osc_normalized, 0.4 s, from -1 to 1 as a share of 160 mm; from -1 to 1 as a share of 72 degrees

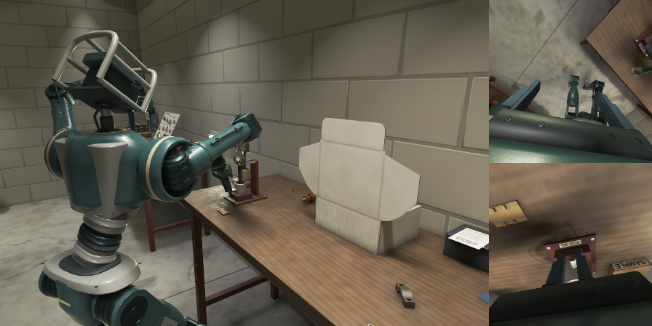R 539 -93 59, 30 -18 -94, 50 87 -1, 19. L 389 244 342, 0 0 -100, 0 -100 0, 110. Base. Camera -564 -776 516, 85 46 -25, 47 -88 -2

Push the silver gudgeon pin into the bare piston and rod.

[-0.011, 0.007, 0.000, 0.000, 0.000, 0.000, 0.99, 0.000, 0.000, 0.000, 0.000, 0.000, 0.000, -1.00, 0.000, 0.000, 0.000]
